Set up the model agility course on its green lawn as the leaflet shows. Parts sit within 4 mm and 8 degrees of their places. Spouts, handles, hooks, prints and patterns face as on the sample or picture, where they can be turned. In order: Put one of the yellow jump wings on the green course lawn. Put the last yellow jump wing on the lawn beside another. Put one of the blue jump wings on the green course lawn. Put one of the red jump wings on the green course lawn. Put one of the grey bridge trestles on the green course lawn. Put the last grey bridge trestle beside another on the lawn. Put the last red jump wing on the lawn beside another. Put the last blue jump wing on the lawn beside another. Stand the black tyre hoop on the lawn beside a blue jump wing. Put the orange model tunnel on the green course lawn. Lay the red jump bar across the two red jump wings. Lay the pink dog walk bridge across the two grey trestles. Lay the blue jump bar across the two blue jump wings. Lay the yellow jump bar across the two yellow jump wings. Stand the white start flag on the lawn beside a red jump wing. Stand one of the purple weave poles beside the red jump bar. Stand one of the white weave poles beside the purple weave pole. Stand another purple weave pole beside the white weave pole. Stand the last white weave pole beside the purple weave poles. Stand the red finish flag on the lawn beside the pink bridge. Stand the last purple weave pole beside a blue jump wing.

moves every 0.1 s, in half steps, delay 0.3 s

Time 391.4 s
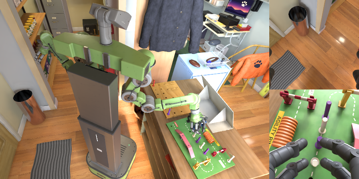C545 R631746398532582453418499443018t518483647i518517647m482517647r482483647e536713429 L326697534459587528557500582126t518574647i518426647m482426647r482574647e401694487

Rt500503500i500497500m500497500r500503500
Rt500505500i500495500m500494500r500505500
Rt500505500r500505500
Rt500505500i500495500m500494500r500506500
Rt500505500i500495500m500494500r500506500
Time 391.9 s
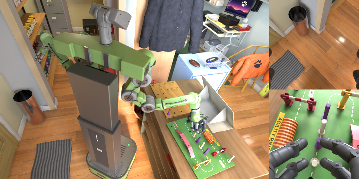C545 R631744398532582453418499443017t518483647i518516647m482517647r482483647e536713429 L326697534459587528557500582126t518574647i518426647m482426647r482574647e401694487

Rt500505500i500495500m500494500r500506500
Rt500505500i500495500m500494500r500506500
Rt500501499i500499499m500498499r500502499
R500502500t500508496i500489495m500487494r500512494
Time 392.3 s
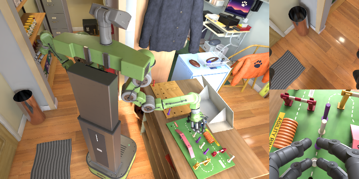C545 R631744398532582453418499443004t518490647i518510647m482510647r482490647e536713429 L326697534459587528557500582126t518574647i518426647m482426647r482574647e401694487

R500512498t500517491i500475486m500474485r500525485
R500522498t500519490i500473484m500471483r500528483
R501526496t500512495i500483492m500482491r500518491
R501530496t500504498i500493497m500493496r500508496
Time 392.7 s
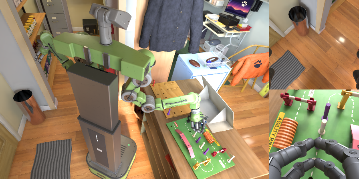C545 R631745398532582453418499443000t518495646i518506646m482505647r482494646e536713429 L326697534459587528557500582126t518574647i518426647m482426647r482574647e401694487

R500524498t500501499i500497499m500497498r500504498
Rt500501499
Ri500497499m500497499
Rr500504498
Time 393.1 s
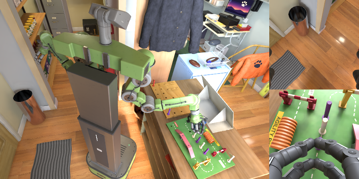C545 R631748397533582452418500443000t518495646i518506646m482505646r482494646e536714429 L326697534459587528557500582126t518574647i518426647m482426647r482574647e401694487

R500516500
R500500500m500498500
R500480502t500502499
R502454512t500498499i500501499m500502500r500500499
R501436531502498500500t500491500i500508500m500510501r500492500
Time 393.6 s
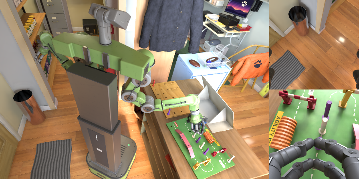C545 R631748397533582452418500443000t518494646i518507646m482505645r482492646e536714429 L326697534459587528557500582126t518574647i518426647m482426647r482574647e401694487

R498452562504498503500t500487501i500513501m500515501r500487501
R497478593506498503500t500490501r500488501
R499496609506496503500m500507500
R500502611506496503500m500502500r500498500
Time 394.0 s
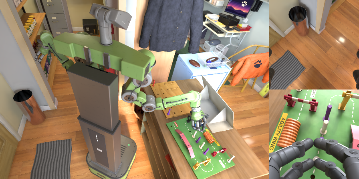C545 R631740401532582453418499442002t518490646i518508646m482508646r482491645e537711430 L327697534459587528557500582126t518574647i518426647m482426647r482574647e401694487

R499504609507496505500
R495504609507496505500m500499500r500501500
R489504608508496503500t500501500
R481504608508496503500i500499500
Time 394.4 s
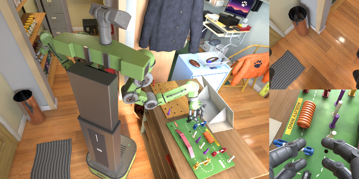C545 R631737422532584457420500440023t518480647i518519647m482520646r482480646e539709434 L326697534459587528557500582126t518574647i518426647m482426647r482574647e401694487

R475504607507496505500
R473502607507496505500m500499500r500501500
R471502605507494505500
R467504602507494505500
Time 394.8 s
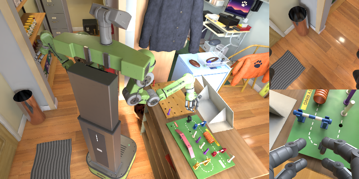C545 R628738445530587461421500438022t518481647i518519647m482519646r482480646e542707440 L327697534459587528557500582126t518574647i518426647m482426647r482574647e401694487

R460504599507496505500
R456504598507496505500
R450502595507496505500
R444504594507496505500
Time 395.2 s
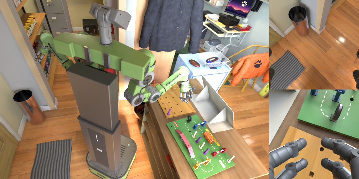C545 R622739468529590466424500435021t518481647i518519647m482519646r482481646e544705447 L326697534459587528557500582126t518574647i518426647m482426647r482574647e401694487

R441504592507496505500
R439502589507494505500
R435502587507494507500
R432502584507496507500
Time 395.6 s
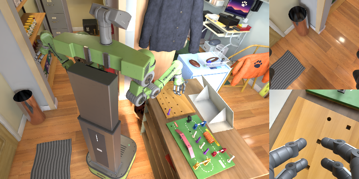C545 R611740489527592470425500433021t518481647i518519647m482518646r482481646e543703454 L326697534459587528557500582126t518574647i518426647m482426647r482574647e401694487

R427504579507496505500
R423504575507496505500
R420502572505496505500e479482531 Le500502500
R418502572505496505500e479476533 Le500504500
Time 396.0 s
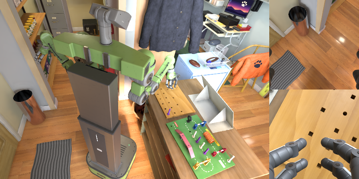C545 R597741508524594475428500431021t518481647i518519647m482518646r482481646e541701462 L326697534459587528557500582126t518574647i518426647m482426647r482574647e401694487

R418504572507496505500
R422508567507496507500
R444518548
R467530527
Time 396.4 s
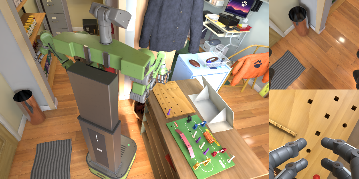C545 R580741524522595478430500429021t518481647i518519647m482518646r482481646e537697468 L326697534459587528557500582126t518574647i518426647m482426647r482574647e401694487

R488524510
hold
R501500496
hold
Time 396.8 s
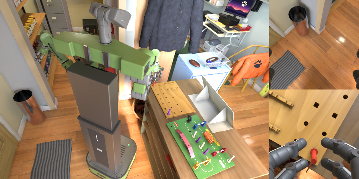C545 R568746535520596481431500428021t518481647i518519647m482518646r482481646e533698474 L326697534459587528557500582126t518574647i518426647m482426647r482574647e401695487

hold
hold
R503498496
hold
